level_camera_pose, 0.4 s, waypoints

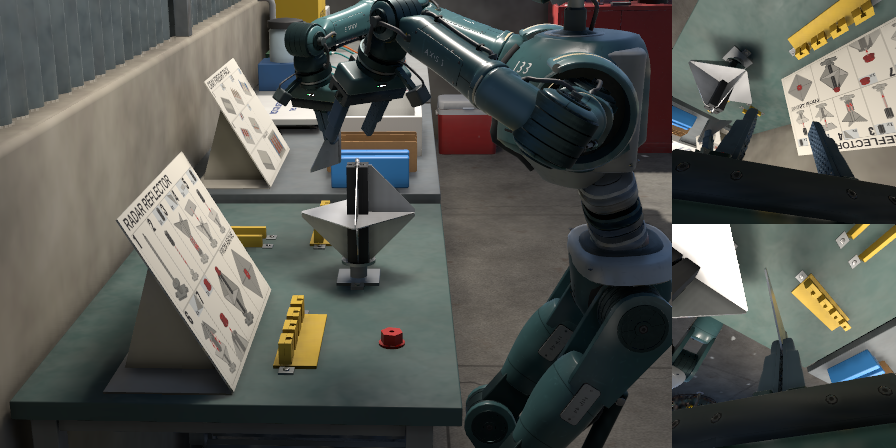R -18 417 1958, 21 94 29, -80 0 59, 1. L 17 319 1553, -32 84 43, -81 0 -58, 60. Base. Camera 664, -1 29 96, 100 2 0
R496604739521594529420500559001 L504580638468584543419500442060 B500500500

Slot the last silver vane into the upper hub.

R495596719533594510472499596000
